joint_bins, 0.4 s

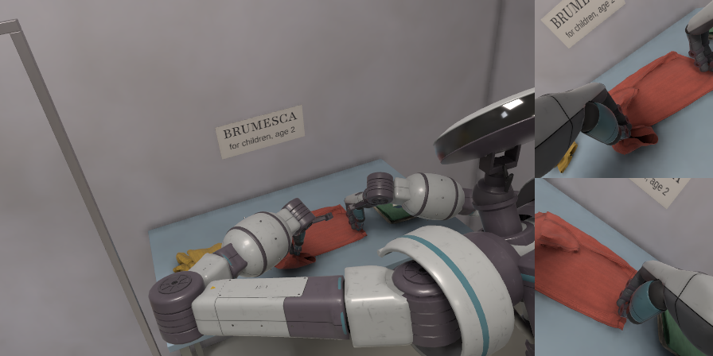R joints 73 34 -56 116 23 -94 64, 704 -75 38, 0 -1 -100, 99 -10 0, 0, tips 20 51 153, 31 65 154, 6 64 154. L joints 107 57 -94 121 43 -66 70, 687 181 67, -1 0 -100, -100 10 1, 0, tips 22 -50 153, 31 -60 154, 8 -60 154. Torso joints 421. Base. Camera -309 608 1030, 80 -29 -53, -42 -90 -13

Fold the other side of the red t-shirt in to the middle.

128 128 128 131 128 125 129 92 128 109 129 128 146 128 128 145 128 128 128 128 128 128 128 128 0 128 128 128 128 128 128 128 128 128 128 128 128 128
